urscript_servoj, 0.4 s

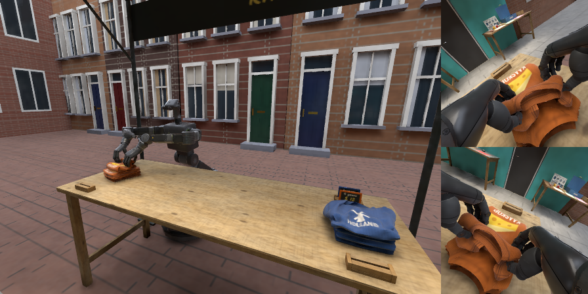R joints 101 34 -88 99 61 -62 73, 595 -48 97, 3 27 -96, 100 8 5, 25, tips 16 31 122, 21 68 124, 4 73 124, -13 70 121, -28 72 109. L joints 107 37 -96 97 69 -53 65, 600 68 97, 1 -27 -96, -99 16 -5, 25, tips 16 -31 123, 21 -69 124, 4 -73 124, -13 -71 121, -28 -73 110. Torso joints 184. Base. Camera 1349 1440 545, -79 -58 -22, -59 81 0
servoj([1.7596, 0.5906, -1.5403, 1.7262, 1.0589, -1.0831, 1.2670]) # right
rq_move(189) # right
set_thumb([0.016, 0.031, 0.122]) # right
set_index([0.021, 0.068, 0.124]) # right
set_middle([0.004, 0.073, 0.124]) # right
set_ring([-0.013, 0.070, 0.121]) # right
set_little([-0.028, 0.072, 0.109]) # right
servoj([1.8610, 0.6455, -1.6804, 1.6999, 1.1984, -0.9200, 1.1376]) # left
rq_move(188) # left
set_thumb([0.016, -0.031, 0.123]) # left
set_index([0.021, -0.069, 0.124]) # left
set_middle([0.004, -0.073, 0.124]) # left
set_ring([-0.013, -0.071, 0.121]) # left
set_little([-0.028, -0.073, 0.110]) # left
set_torso([0.184])
set_base([0.000, 0.000, 0.0000])

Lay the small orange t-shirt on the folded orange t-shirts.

rq_move(255) # right
set_thumb([0.017, 0.047, 0.118]) # right
set_index([0.020, 0.056, 0.122]) # right
set_middle([0.004, 0.063, 0.123]) # right
set_ring([-0.013, 0.063, 0.121]) # right
set_little([-0.027, 0.065, 0.109]) # right
rq_move(255) # left
set_thumb([0.017, -0.046, 0.118]) # left
set_index([0.021, -0.057, 0.122]) # left
set_middle([0.004, -0.065, 0.123]) # left
set_ring([-0.013, -0.064, 0.121]) # left
set_little([-0.027, -0.067, 0.110]) # left
set_base([0.000, 0.000, 0.0002])
